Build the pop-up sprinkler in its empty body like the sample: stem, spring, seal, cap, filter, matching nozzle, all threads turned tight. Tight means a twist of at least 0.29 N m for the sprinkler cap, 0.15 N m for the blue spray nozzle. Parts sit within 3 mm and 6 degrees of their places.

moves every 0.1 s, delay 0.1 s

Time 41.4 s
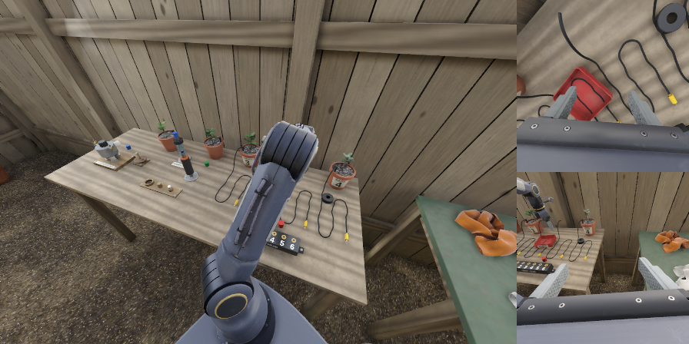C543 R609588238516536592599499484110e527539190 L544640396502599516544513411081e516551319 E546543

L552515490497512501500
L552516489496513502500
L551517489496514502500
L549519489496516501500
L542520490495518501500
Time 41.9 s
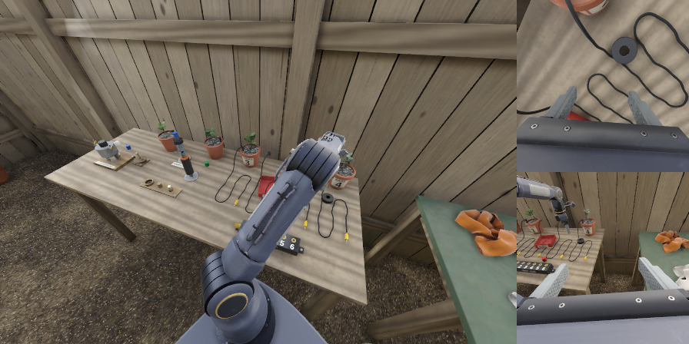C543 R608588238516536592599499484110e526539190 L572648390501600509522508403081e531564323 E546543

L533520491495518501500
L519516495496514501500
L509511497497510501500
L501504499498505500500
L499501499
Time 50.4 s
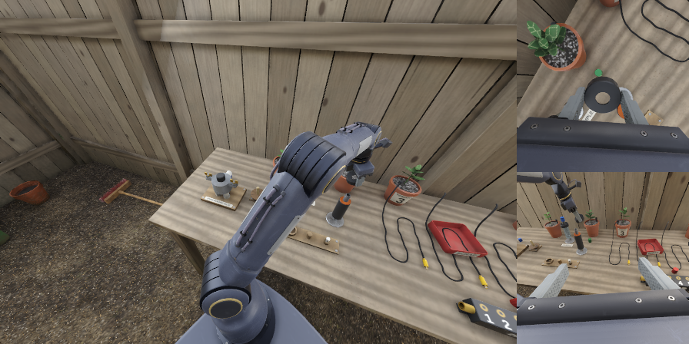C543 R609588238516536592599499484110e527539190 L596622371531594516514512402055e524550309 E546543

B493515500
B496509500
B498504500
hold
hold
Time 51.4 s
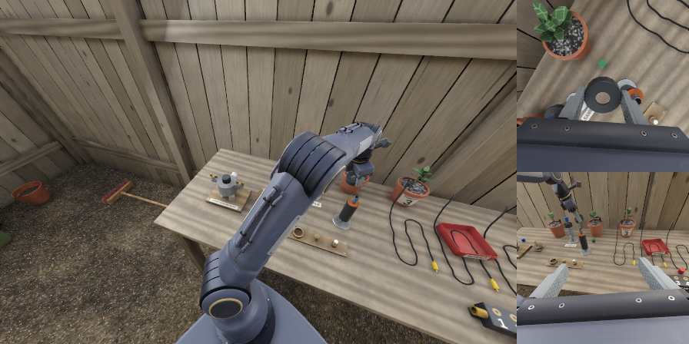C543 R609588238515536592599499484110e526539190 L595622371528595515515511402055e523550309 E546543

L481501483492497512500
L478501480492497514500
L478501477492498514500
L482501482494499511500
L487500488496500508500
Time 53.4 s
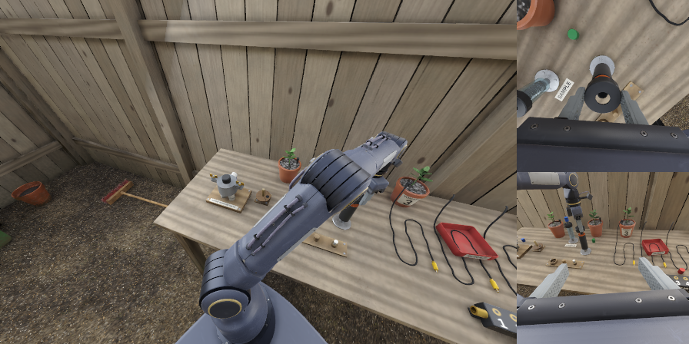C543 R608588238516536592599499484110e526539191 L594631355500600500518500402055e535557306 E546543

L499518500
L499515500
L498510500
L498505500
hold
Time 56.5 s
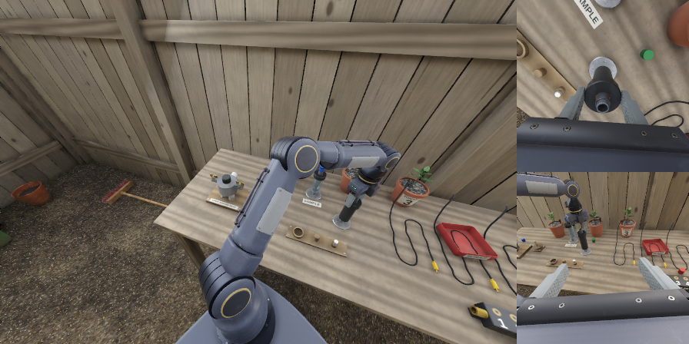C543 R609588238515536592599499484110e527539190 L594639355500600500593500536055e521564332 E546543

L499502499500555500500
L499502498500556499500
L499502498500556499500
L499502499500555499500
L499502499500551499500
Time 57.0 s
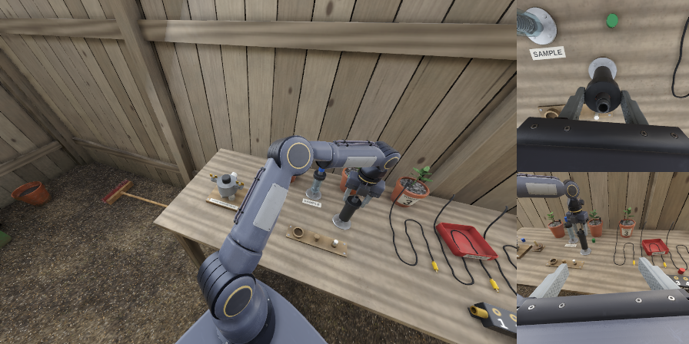C543 R609588238515536592599499484110e526539190 L594639355500600500581500441055e519567337 E546543

L499502499500534499500
hold
L499502499500503500500
hold
hold
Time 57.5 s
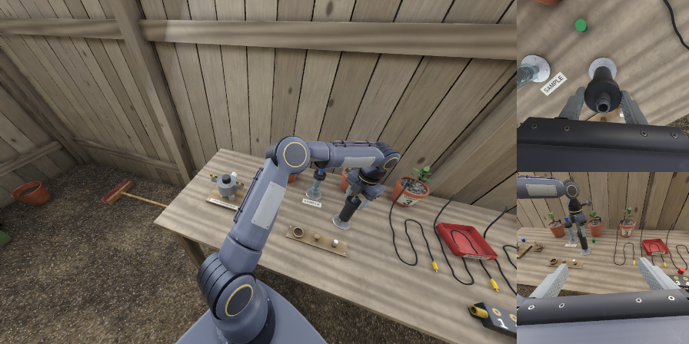C543 R609588238516536592599499484110e526539190 L595640355500600500543500410055e519568339 E546543

L499501499500500500510
L499500499500496500500
L499499499500478500500
L499499499500459500500
L499500499500448500500
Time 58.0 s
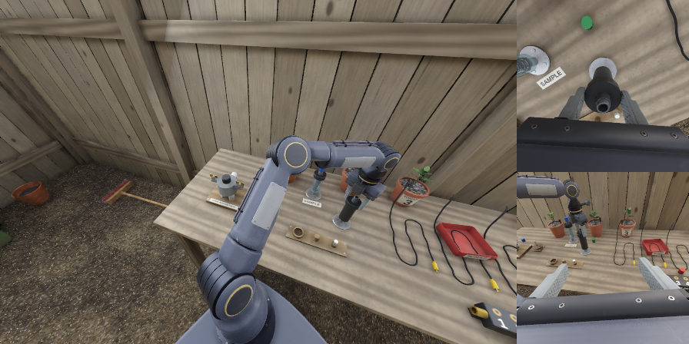C543 R609588238515536592599499484110e526539190 L595640355500600500561500421058e519568338 E546543

L499499500500446500500
L498499500499446500500
L499499499500446500500
L499499499500447500500
L500499499500447500500
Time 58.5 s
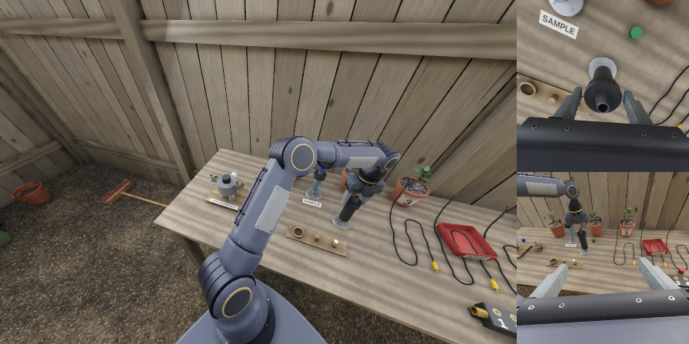C543 R608588238516536592599499484110e526539190 L594640355500600500600500507065e520565334 E546543

L499499500500448500500
L499499500500447500500
L499499500500446500500
L499499500500448500500
L499499499500447500500
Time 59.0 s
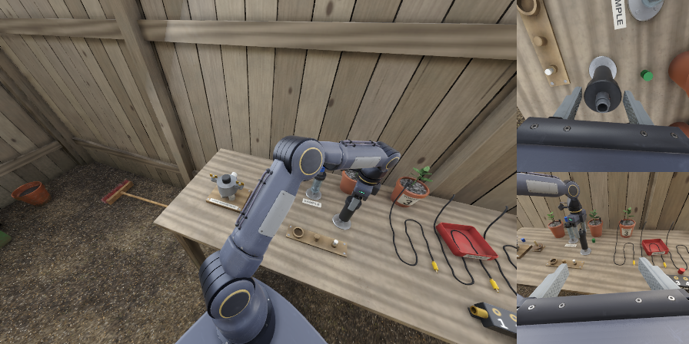C543 R608588238516536592599499484110e526539190 L594640355500600500549500587065e523562329 E546543

L499499499500447500500
L499500499500446500500
L499500500500448500500
L499500500499448500500
L499499499500447499500
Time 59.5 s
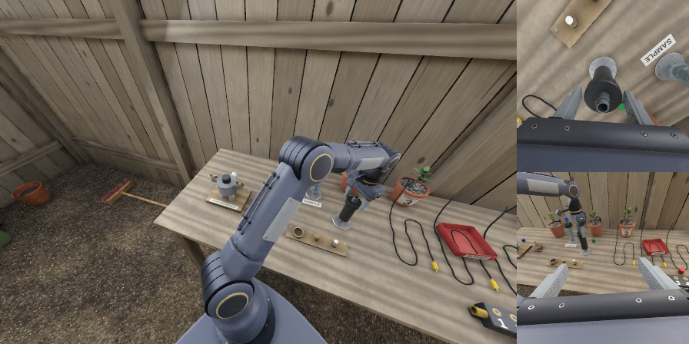C543 R608588238516536592599499484110e526539190 L594640355500600500456500590065e525560324 E546543

L499499499500446500500
L499499499500447500500
L499500500499447500500
L499499500500446500500
L499499500500447500500
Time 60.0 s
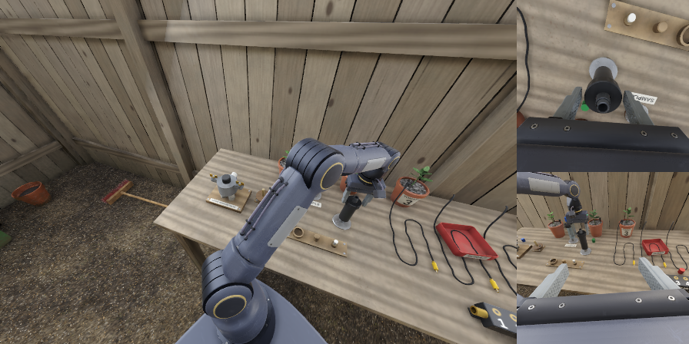C543 R608588238516536592599499484110e526539190 L594640355500600500400500503065e529558317 E546543

L499499499500447500500
L499500500500447500500
L499499500500450500500
L499499499500470499500
L499499499500489499500
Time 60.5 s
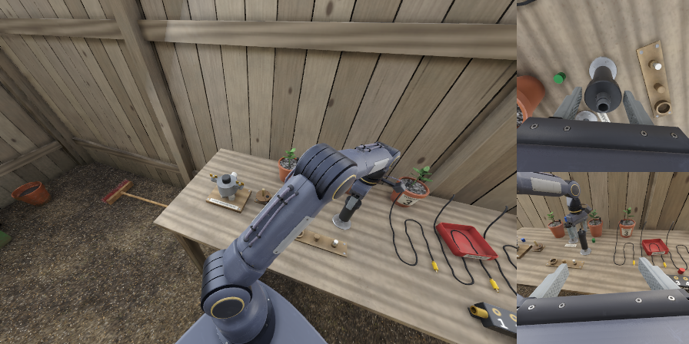C543 R608588238516536592599499484110e526539191 L594639355500600500430500429065e532558312 E546543

L499499500500498500500
L499499500500500500481
hold
hold
hold
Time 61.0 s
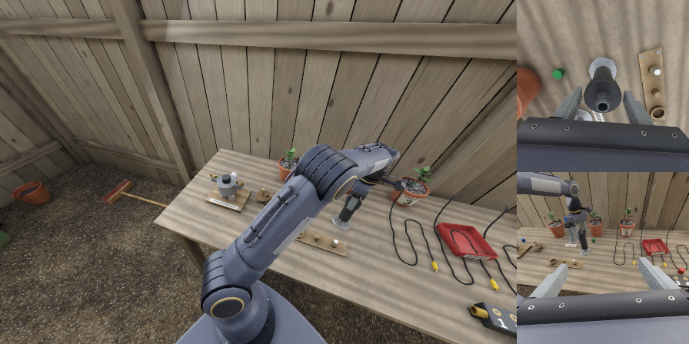C543 R608588238515536592599499484110e526539191 L594639355501600500433500426059e532558312 E546543

hold
hold
L499500499500504500500
L499500499500522500500
L499500499500541500500
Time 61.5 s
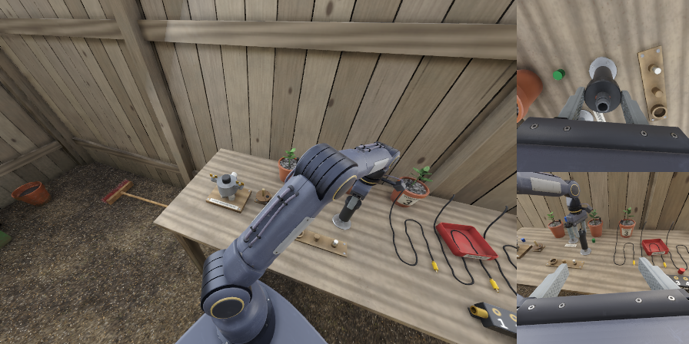C543 R608588238515536592599499484110e526539190 L594639355501600500424500435055e532558313 E546543

L499500499500551500500
L499500500500553500500
L499500500500554500500
L499500500501554500500
L499500500501553500500
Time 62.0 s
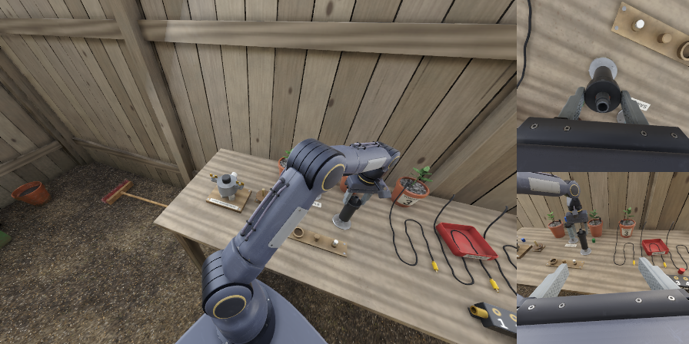C543 R608588238515536592599499484110e526539191 L594640355500600500401500516055e529558317 E546543

L499500499500553500500
L499500499500554500500
L499500499500553500500
L499500499500553500500
L499500499500553500500
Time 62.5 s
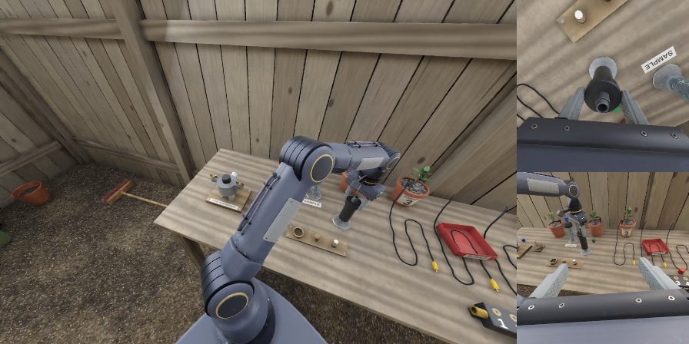C543 R609588238515536592599499484110e526539190 L594640355500600500468500595055e525560324 E546543

L499500499500553500500
L500500499500553500500
L500500499500553500500
L500500499500553499500
L499500499500553499500
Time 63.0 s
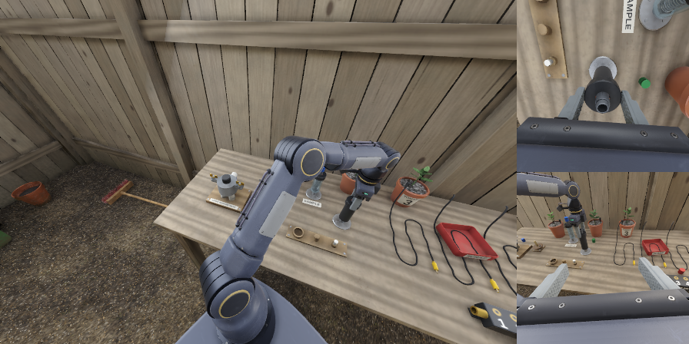C543 R608588238515536592599499484110e526539190 L594640355500600500552500586055e523562328 E546543

L499500499500554499500
L499500499501553499500
L499500499501553499500
L499500499500554499500
L499500499500553499500
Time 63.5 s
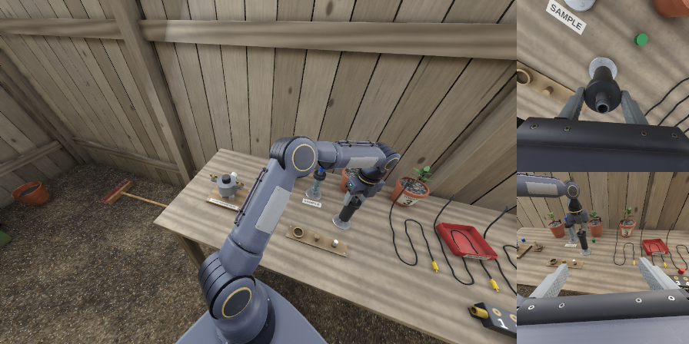C543 R608588238515536592599499484110e526539190 L594640355500600500600500505055e521564333 E546543

L499500499500554499500
L499500499500553499500
L499500499500553499500
L499500499500550499500
L499500499500532500500
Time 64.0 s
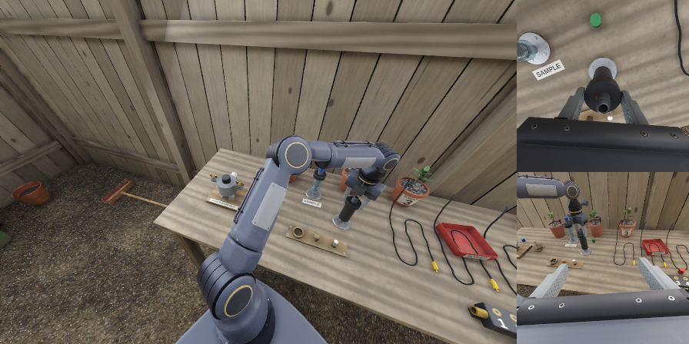C543 R608588238515536592599499484110e526539190 L594640355500600500552500415055e518568338 E546543

L499500499500512500500
hold
hold
L499500499499500500510
L499499499499496500509
L499499499500478500500
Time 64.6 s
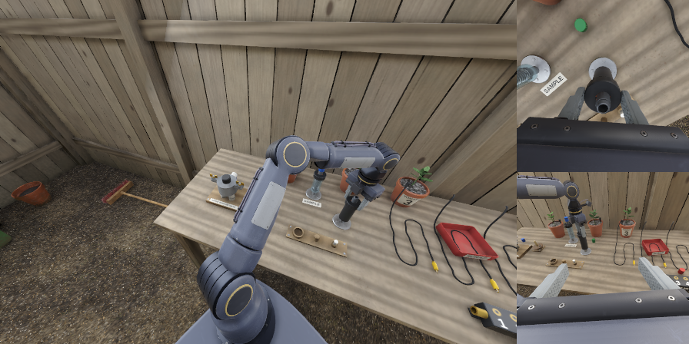C543 R608588238515536592599499484110e526539190 L594640355500600500543500410055e518568339 E546543

L499499500500459500500
L499499500500449500500
L499499500500448500500
L499499499500446500500
L500499499500447499500
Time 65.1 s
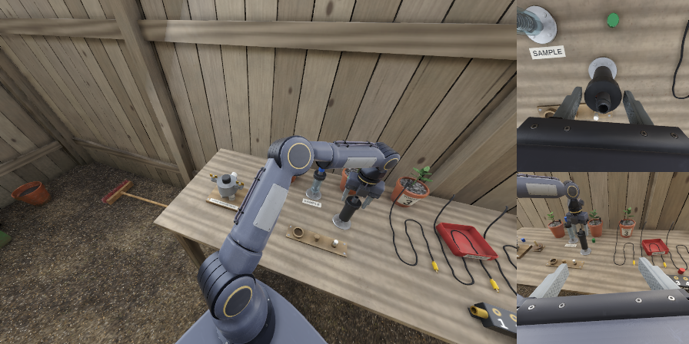C543 R608588238516536592599499484110e526539190 L594640355500600500591500459064e520566336 E546543

L500499499500447499500
L499499500499447500500
L499499500499447500500
L499500500500446500500
L499499499500447500500
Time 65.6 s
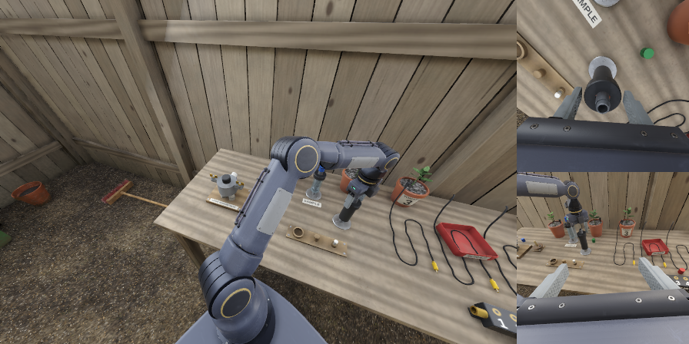C543 R608588238516536592599499484110e526539190 L594640355501600500585500553064e522563331 E546543

L499499499500447500500
L499499500500447500500
L499500500499447500500
L499500500499447500500
L499499499500447500500
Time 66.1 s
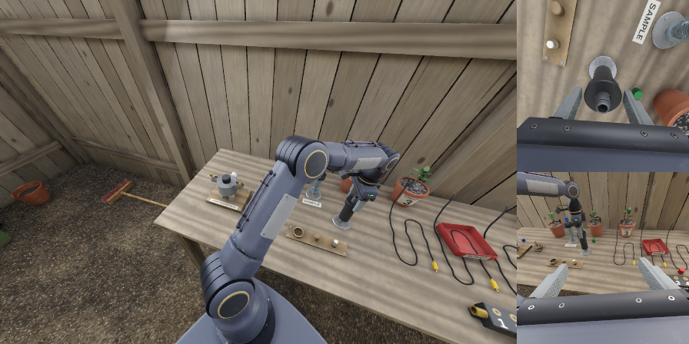C543 R608588238516536592599499484110e526539190 L594640355501600500503500600064e524560326 E546543

L499499499500448500500
L499499499500447500500
L499500500499447500500
L499499500499446500500
L499499500500447500500
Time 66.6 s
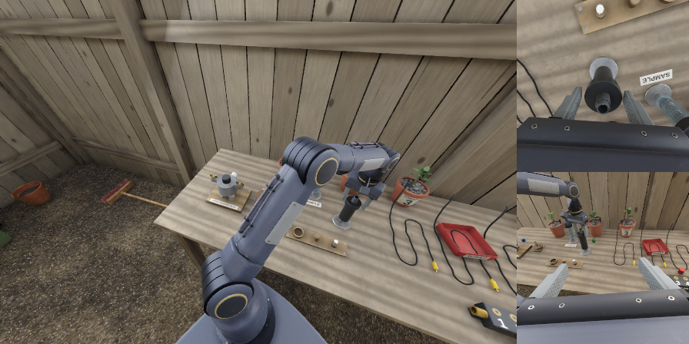C543 R608588238516536592599499484110e526539191 L594640355501600500413501550064e528559319 E546543

L499499499500448500500
L499500499500447500500
L499500500500447500500
L499499500500447500500
L499499500500450500500
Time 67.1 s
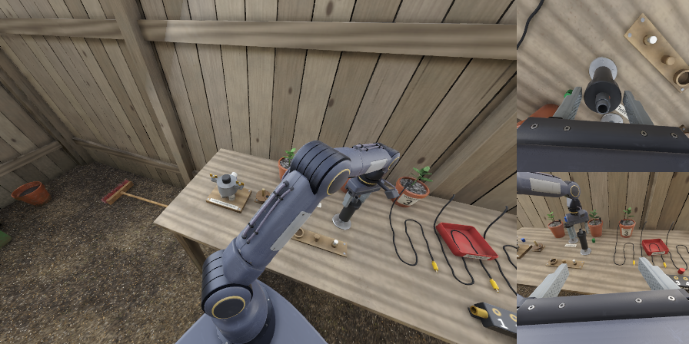C543 R608588238516536592599499484110e526539191 L594640355500600500406500466064e531558314 E546543

L499499499500469500500
L499499500500488500500
hold
L499500500500500500481
hold
